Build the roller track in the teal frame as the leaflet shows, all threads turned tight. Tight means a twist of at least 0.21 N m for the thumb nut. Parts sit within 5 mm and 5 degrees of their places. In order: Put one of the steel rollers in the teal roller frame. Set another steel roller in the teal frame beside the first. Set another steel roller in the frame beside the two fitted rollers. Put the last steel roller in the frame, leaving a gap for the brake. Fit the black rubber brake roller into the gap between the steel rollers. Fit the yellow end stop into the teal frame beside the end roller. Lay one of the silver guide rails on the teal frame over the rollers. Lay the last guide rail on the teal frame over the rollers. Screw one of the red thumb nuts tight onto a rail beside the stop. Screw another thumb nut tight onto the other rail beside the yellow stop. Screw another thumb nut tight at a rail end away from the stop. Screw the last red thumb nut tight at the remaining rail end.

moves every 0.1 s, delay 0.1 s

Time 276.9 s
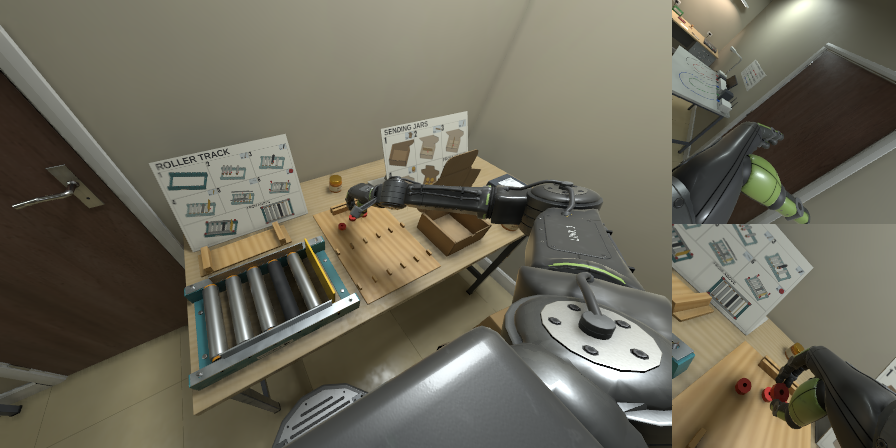C546 R518629388494597524444477579022t515527624i523563625m507565625r490543556l478542551e597568320 L386501276472497596596502528096t515512623i521394624m504394625r487393622l472396602e379530185 E474547

R463492475500482498500
R464495476497482497500
R466499477494483495500
R470502480492486494500
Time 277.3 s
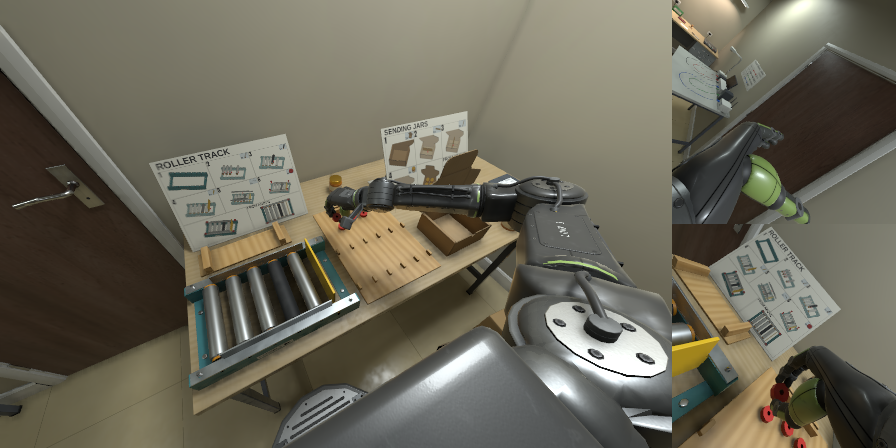C546 R501627378492597521424480562022t515527624i523563625m507565625r490543556l478542551e591567325 L386501276472497596596502528096t515512623i521394624m504394625r487393622l472396602e379529185 E474547

R474504483490488494500e474491516
R479505487490490495500
R484504490492492496500
R489503492494494497500
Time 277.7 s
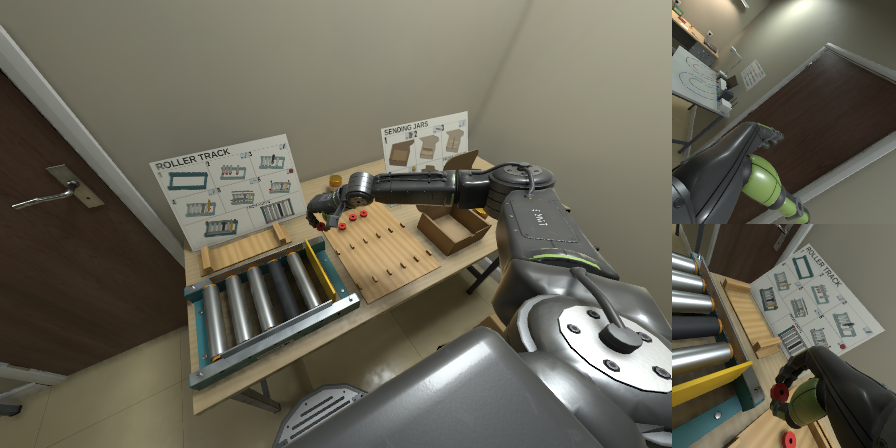C546 R491629371497600506413494549022t515527624i523563625m507565625r490543556l478542551e581564331 L386501276472497596596502528096t515512623i521394624m504394625r487393622l472396602e379529185 E474547

R492501494495496498500
R496500497497498499500
hold
hold
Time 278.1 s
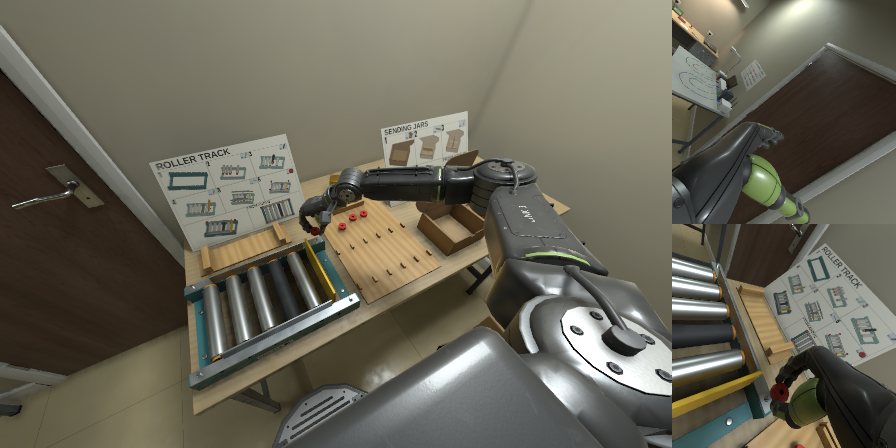C546 R487630369499600500410500544022t515527624i523563625m507565625r490543556l478542551e578564332 L386501276472497596596502528096t515512623i521394624m504394625r487393622l472396602e379530185 E474547

R501499499
hold
R501501498
R503505496
R504507495
R503506496
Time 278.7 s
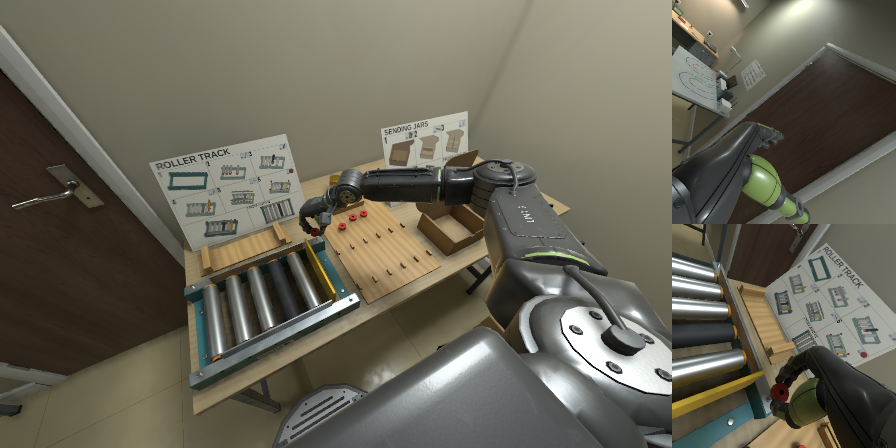C546 R488631368499600500411499545022t515527624i523563625m507565625r490543556l478542551e579565332 L386501276472497596596502528096t515512623i521394624m504394625r487393622l472396602e379530185 E474547

R502504498
R501503499
R500502501t500515496i500494498m499490496
R499501501
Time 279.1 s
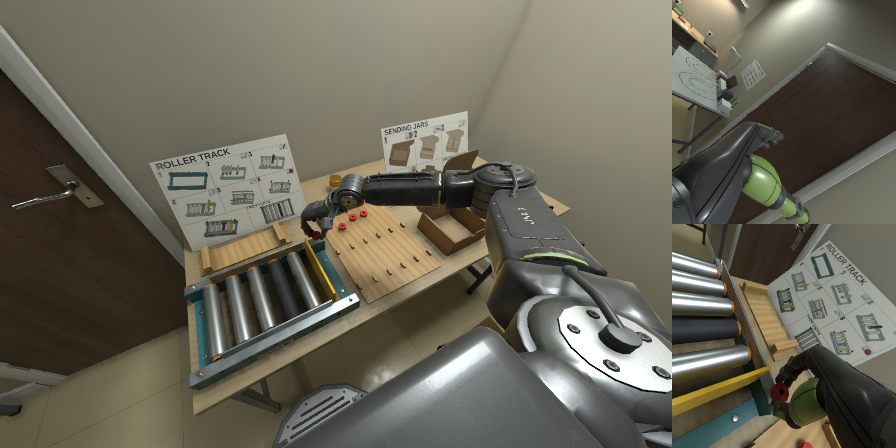C546 R488634368499600500411500545022t515527624i523563625m507565625r490543556l478542551e578566332 L386501276472497596596502528096t515512623i521394624m504394625r487393622l472396602e379530185 E474547

R500501501
hold
R501501500
hold
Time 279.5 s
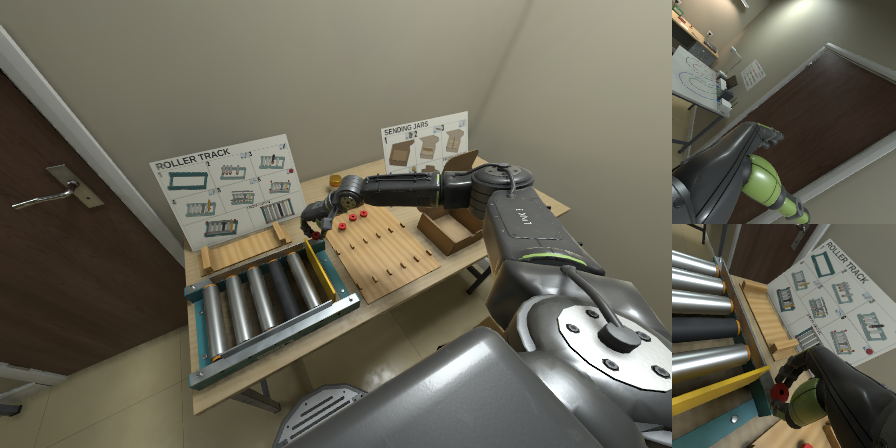C546 R488634368499600500411499545022t515527624i524563625m506565625r490543556l478542551e578566332 L386501276472497596596502528096t515512623i521394624m504394625r487393622l472396602e379530185 E474547

R501501499
R501500498
hold
hold
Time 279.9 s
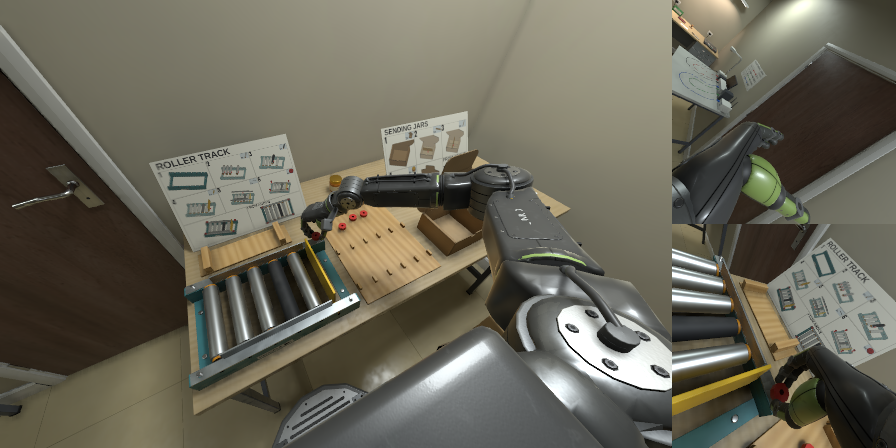C546 R488635368499600500411499545022t515527624i524563625m506565625r490543556l478542551e578566332 L386501276472497596596502528096t515512623i521394624m504394625r487393622l472396602e379530185 E474547

hold
L501499499
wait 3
R501500499500508500500
R501501499500516500500
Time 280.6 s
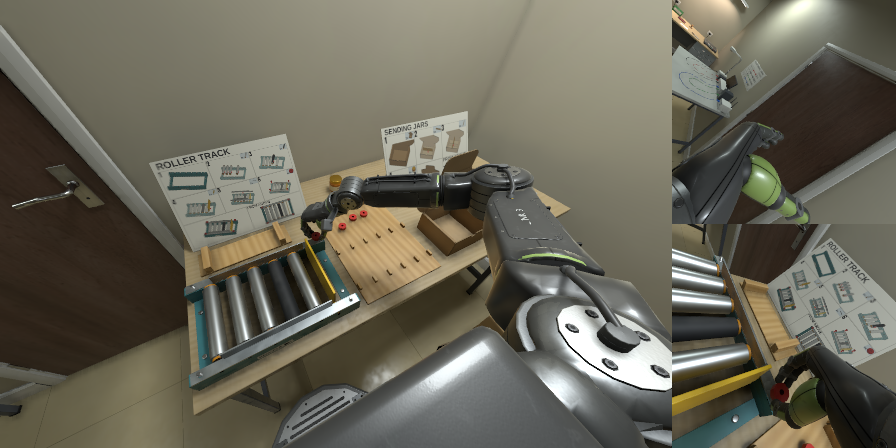C546 R488635368500600500413500549022t515527624i524563625m506565625r490543556l478542551e578567332 L386501276472497596596502528096t515512623i521394624m504394625r487393622l472396602e379530185 E474547

R501501499500519500500
R501501499500519500500e495504501
R501501499500519500500
R501501499500518500500
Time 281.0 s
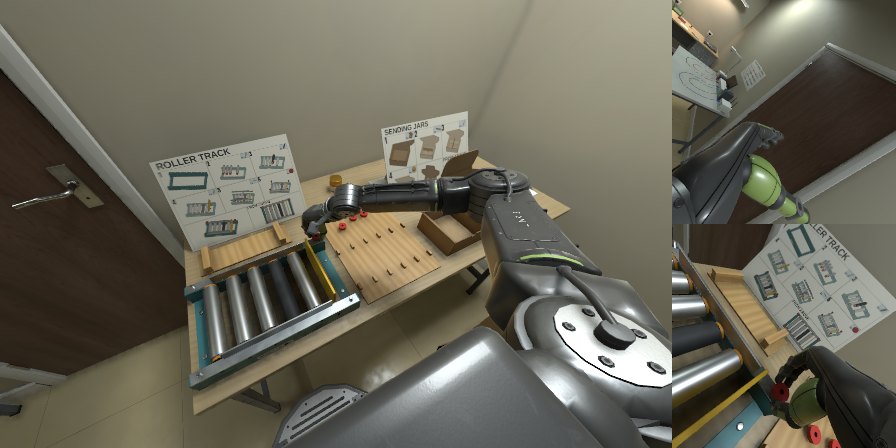C546 R488636368500600500430500571022t515527624i524563625m506565625r490543556l478542551e577569332 L386501276472497596596502528096t515512623i521394624m504394625r487393622l472396602e379530185 E474547

R501501499500512500500
hold
Rt502515496m500489495
hold
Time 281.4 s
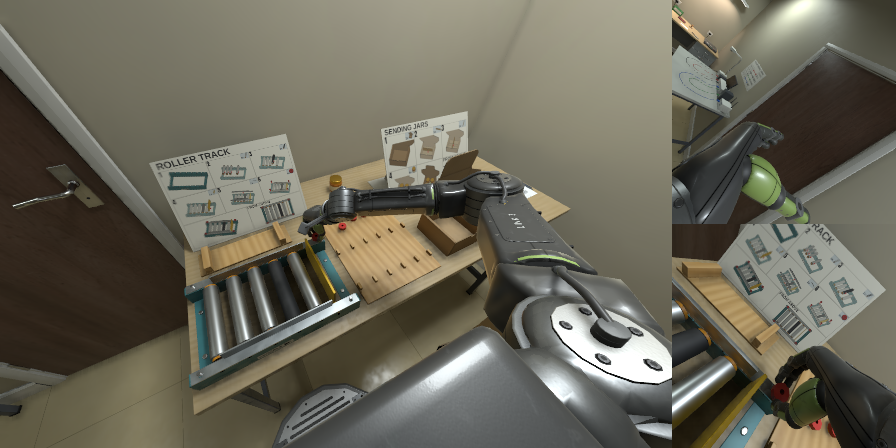C546 R488636368500600500438499578022t515527624i524563625m507565625r490543556l478542551e576570332 L386501276472497596596502528096t515512623i521394624m504394625r487393622l472396602e379530185 E474547

Rt501511497i499496499m500492496
Rt500504499i500499499m499497499
Rt500499500i500501500m499501501
Rt500497500i500503500m500503501
Rt500495500i500505500m500505500
Ri500504500
Rt500498500i500503500
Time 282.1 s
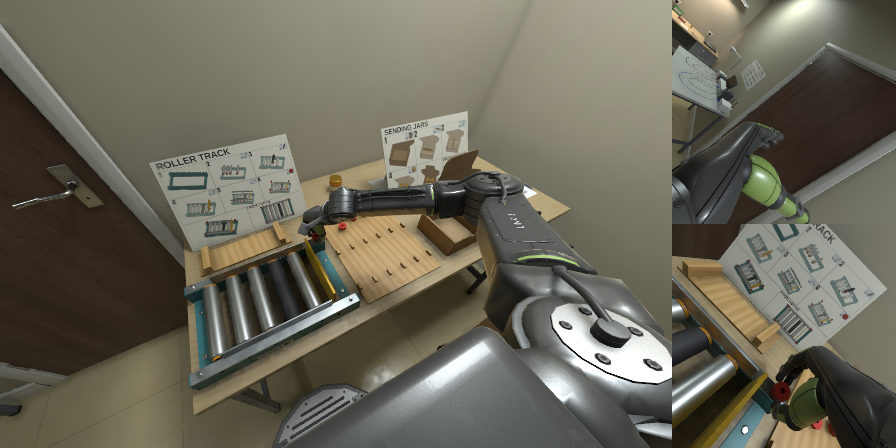C546 R488637368500600500438500578032t514523624i524568625m506570625r490543556l478542551e576570332 L386501276472497596596502528096t515512623i521394624m504394625r487393622l472396602e379530185 E474547

Ri500502500r500499504l500499501
R500498501l501498505
R496498506r500498507l500499504
R490498510l500500504
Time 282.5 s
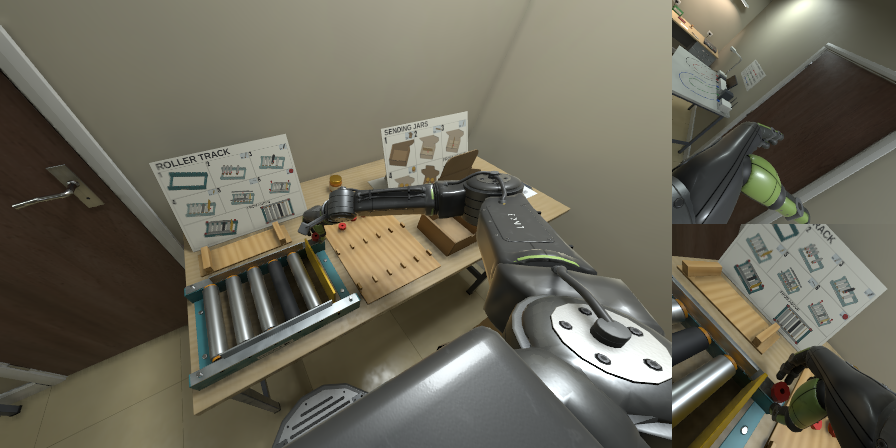C546 R488636369500600500438500578034t514522624i524570625m506571625r490541561l478540555e575570332 L386501276472497596596502528096t515512623i521394624m504394625r487393622l472396602e379530185 E474547

R485498502t501501500i499501501r500499505l500499504
R484498490t501507500r500500502
R497498478t503511499r500500502
R515499473t502510499l501500501e518497495
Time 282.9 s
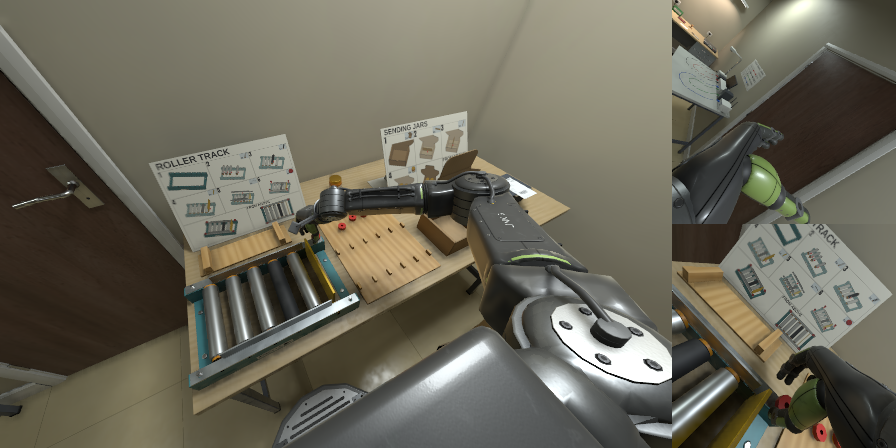C546 R483636366500600500438500578034t515522625i523571626m506571625r490540565l478539558e572571333 L386501276472497596596502528096t515512623i521394624m504394625r487393622l472396602e379529185 E474547

R525499487t501502500e522494494
R524499506t500499500
R526501517m499494499
R524501520m498487497
